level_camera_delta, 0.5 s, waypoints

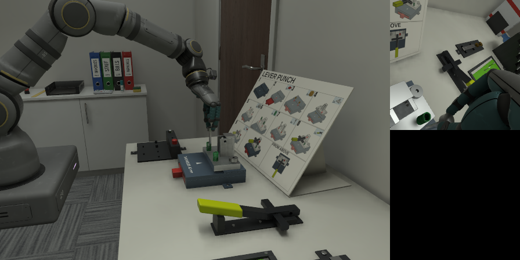R 40 235 759, 0 100 1, 45 1 -89, 4, tips 13 28 104, 13 51 105, 6 38 53. Base. Camera 385, 0 31 95, 100 1 0

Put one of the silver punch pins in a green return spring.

R513513480500503499496t501508498i501492498m500500500 B500500500
